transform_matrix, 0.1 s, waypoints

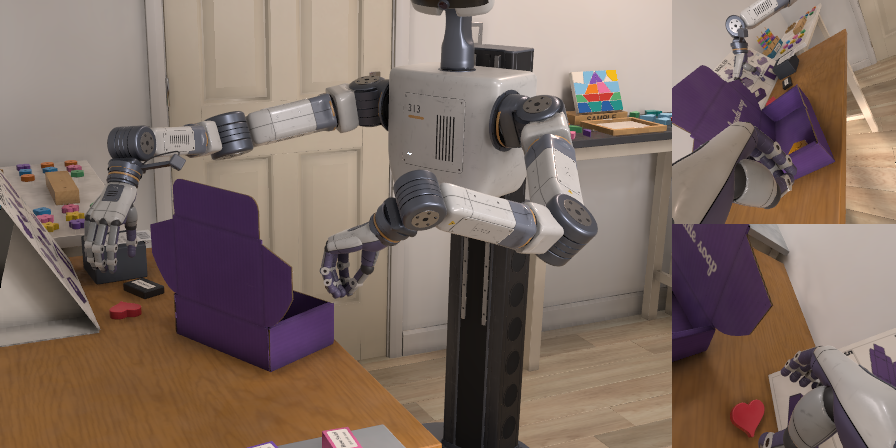R 758 -248 935, 0 0 -100, 89 47 0, 73, tips 15 3 124, 21 91 126, 4 91 125, -13 91 122, -27 89 109. L 627 202 952, 3 -17 -98, -16 97 -17, 0, tips 14 -44 122, 22 -53 126, 4 -50 125, -13 -51 122, -27 -53 110. Base. Camera 1713 1162 1493, -71 -64 -28, -67 74 0
right matrix: -0.465 0.885 -0.001 0.758 0.885 0.465 0.003 -0.248 0.003 0.001 -1.000 0.935; gripper: 0.073; thumb: 0.015 0.003 0.124; index: 0.021 0.091 0.126; middle: 0.004 0.091 0.125; ring: -0.013 0.091 0.122; little: -0.027 0.089 0.109
left matrix: -0.987 -0.155 0.029 0.627 -0.158 0.972 -0.172 0.202 -0.002 -0.174 -0.985 0.952; gripper: 0.000; thumb: 0.014 -0.044 0.122; index: 0.022 -0.053 0.126; middle: 0.004 -0.050 0.125; ring: -0.013 -0.051 0.122; little: -0.027 -0.053 0.110
base: 0.000 0.000 0.000

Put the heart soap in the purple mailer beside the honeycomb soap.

right matrix: -0.464 0.886 0.002 0.758 0.886 0.464 0.001 -0.247 0.000 0.003 -1.000 0.934; middle: 0.004 0.090 0.125; ring: -0.013 0.089 0.122; little: -0.028 0.091 0.108
left matrix: -0.989 -0.147 0.025 0.627 -0.149 0.975 -0.167 0.202 0.000 -0.169 -0.986 0.953; thumb: 0.014 -0.045 0.121; index: 0.021 -0.050 0.125; middle: 0.003 -0.050 0.125
base: 0.000 0.000 0.001
